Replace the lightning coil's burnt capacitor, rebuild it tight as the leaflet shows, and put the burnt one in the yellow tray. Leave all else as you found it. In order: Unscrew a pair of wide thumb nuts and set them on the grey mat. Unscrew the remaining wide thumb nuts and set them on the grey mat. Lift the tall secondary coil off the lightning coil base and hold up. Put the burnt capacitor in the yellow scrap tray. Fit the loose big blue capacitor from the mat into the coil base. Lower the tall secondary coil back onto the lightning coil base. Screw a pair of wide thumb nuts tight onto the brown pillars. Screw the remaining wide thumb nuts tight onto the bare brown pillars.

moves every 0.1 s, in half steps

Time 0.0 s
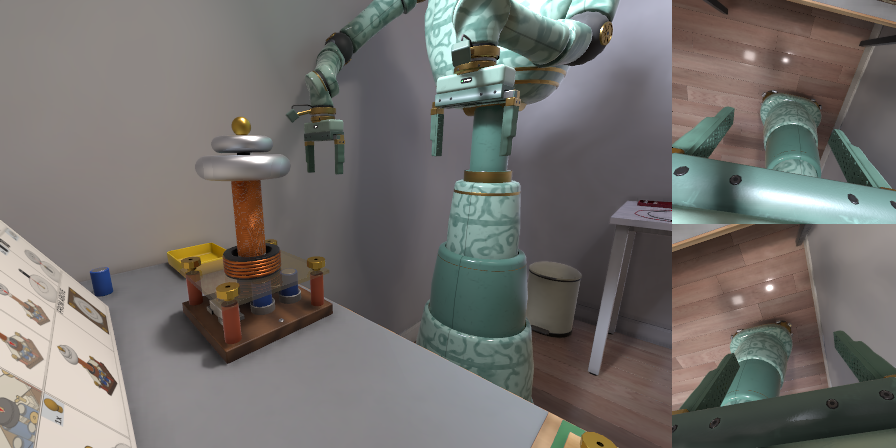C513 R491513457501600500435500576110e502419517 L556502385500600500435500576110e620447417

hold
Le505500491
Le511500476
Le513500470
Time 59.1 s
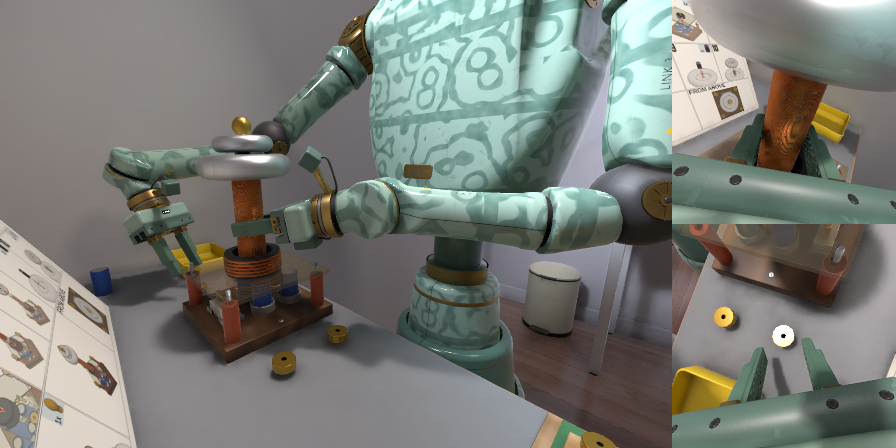C513 R425554390546588487472500404042e460492435 L460527369406518529529500596042e582514333

L502462501
L503454500
R502496501 L509448494
R502482501 L526458474
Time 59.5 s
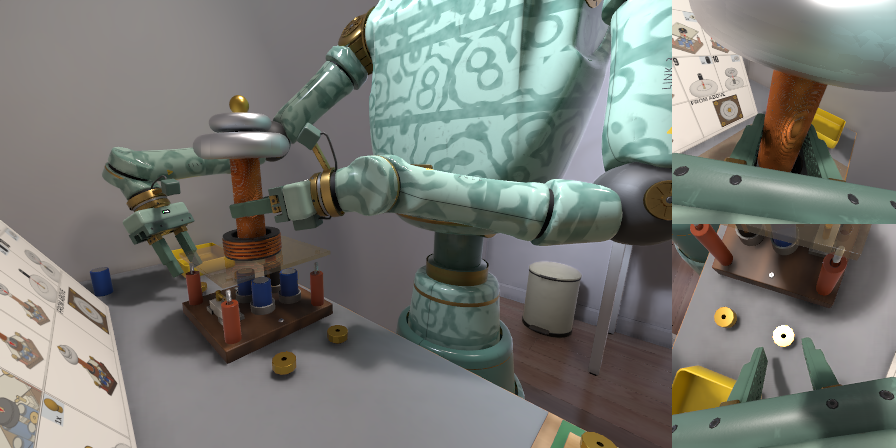C513 R425554390546588487472500404042e460492435 L461519368406519529529500596041e582514333

R503466500 L545474451
R511440498 L560486435
R520422497502504501500 L570490425
R531434495505522503500 L572492421
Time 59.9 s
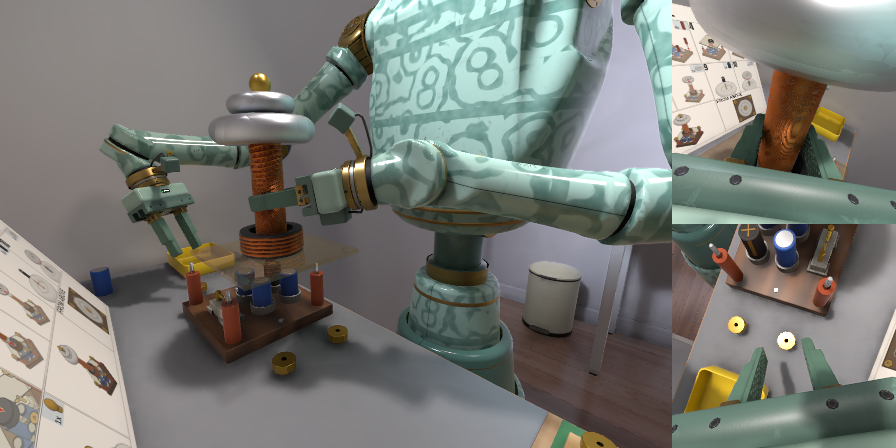C513 R427542389544589487471500404042e460492441 L473515355406518529530500595041e594510319

R541454490508542506500 L571492420
R555476488511552508500 L569492424
R562492485514556508500e534528546 L564492430
R565498484513560506500e538528536 L553492442
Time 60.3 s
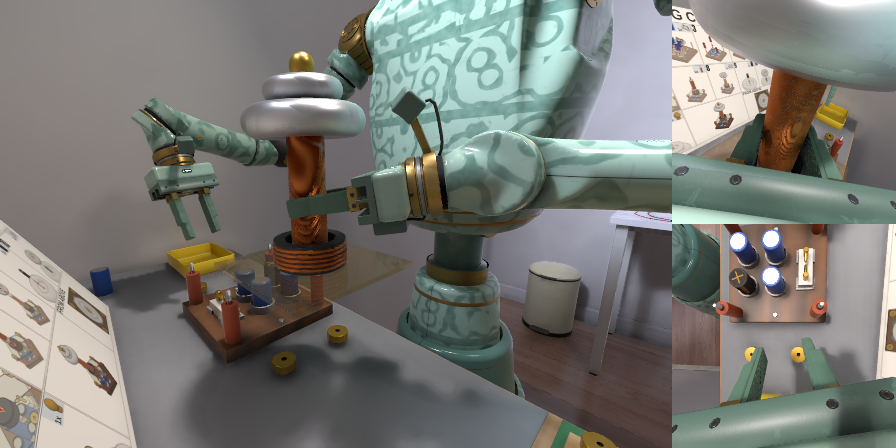C513 R438536386532593480438505421042e465497453 L488514339406518529530500595041e609498304

R566500486511560508500e536524533 L541494453
R565502487513558509500e532520525 L527494468
R565502487514558508500e528518515 L517496480
R568502487513560506500e525516506 L508496489
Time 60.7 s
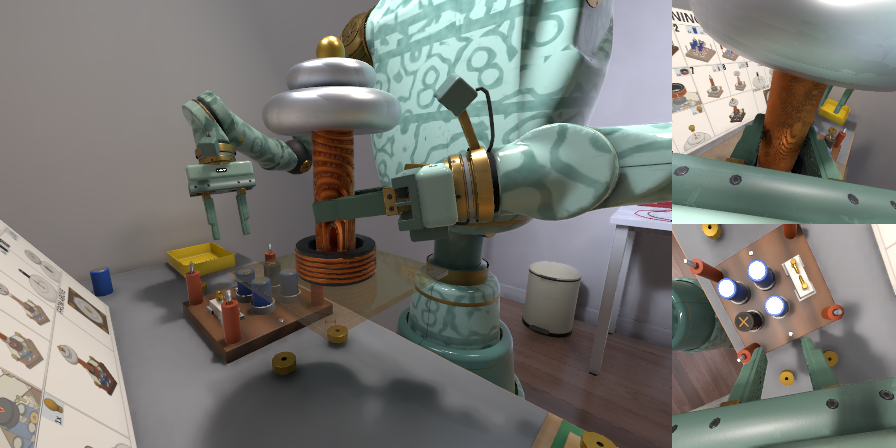C513 R450536384517596479412505452042e472502458 L494514332406518529530500595041e615490298

R565500487511558508500e521516498
R557500491511552508500e517512490 L503494500
R549500493510542507500e512510486
R536500494507532505500e509506487 L502496501500500503500
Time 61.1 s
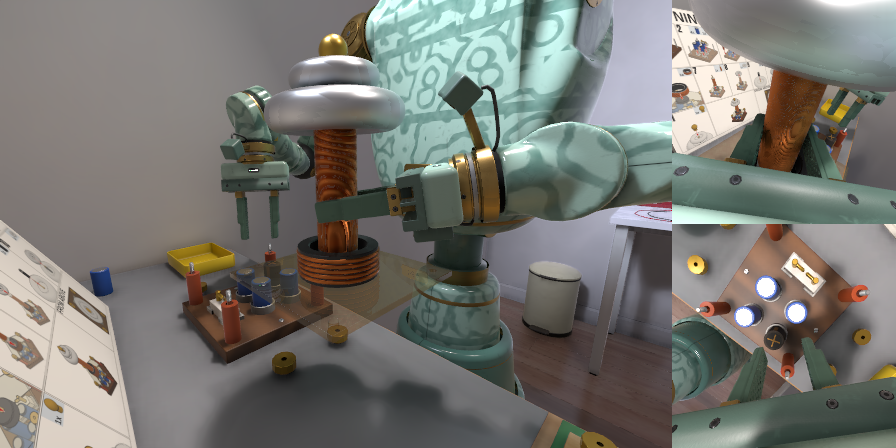C513 R465536381501599484400501496042e476505457 L495514331406518529530500595041e615490297

R522500496505520503500e505504489
R510500500503510500500
hold
R500498503
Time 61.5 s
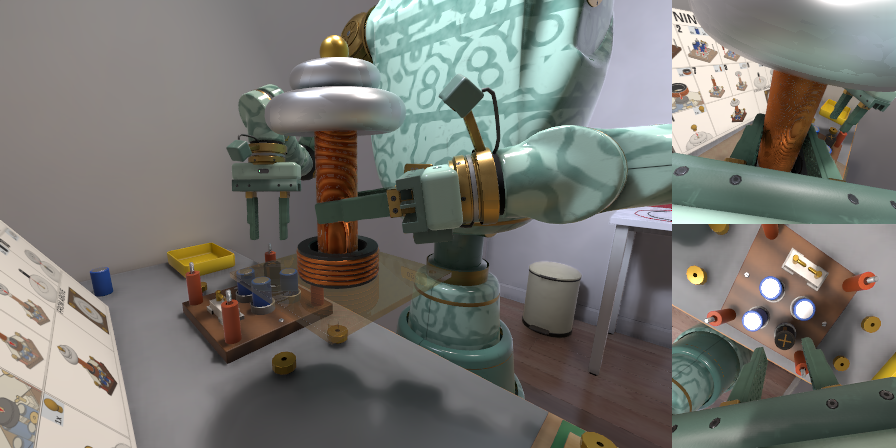C513 R468536380499599486400500506042e477505456 L495514331406517529530500595041e615490298

R502498501
R502502501
R502512501
R502526501
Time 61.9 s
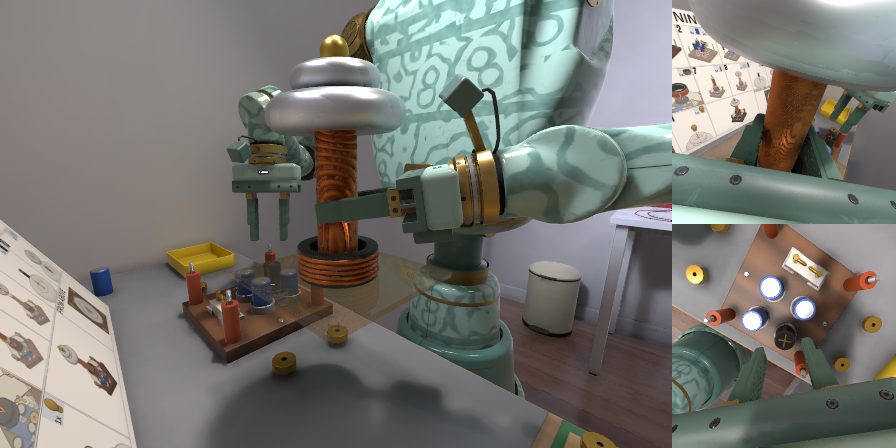C513 R468536380499599486400500505042e477505456 L495514331406517529530500595041e615490298

R503542502
R503550502
R502548501
R502544501
